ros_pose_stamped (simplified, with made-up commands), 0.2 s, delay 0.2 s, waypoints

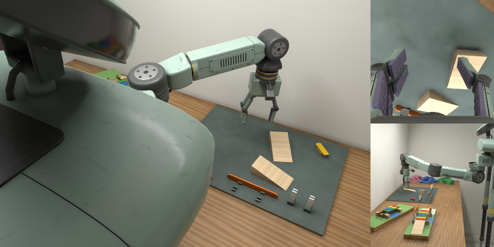R 831 -70 93, 0 1 -100, 50 -87 -1, 76. Base. Camera -31 -273 693, 71 38 -60, 49 -87 2
pose: {position: {x: 0.8307, y: -0.0705, z: 0.0935}, orientation: {x: -0.966, y: -0.258, z: 0.001, w: 0.004}}
gripper: {position: 0.0760}
base: {forward: 0.0000, left: 0.0000, turn_left: 0.000}

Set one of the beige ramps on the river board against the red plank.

pose: {position: {x: 0.8381, y: -0.1465, z: 0.0738}, orientation: {x: -0.973, y: -0.232, z: -0.001, w: -0.002}}
base: {forward: 0.0000, left: -0.0003, turn_left: 0.000}
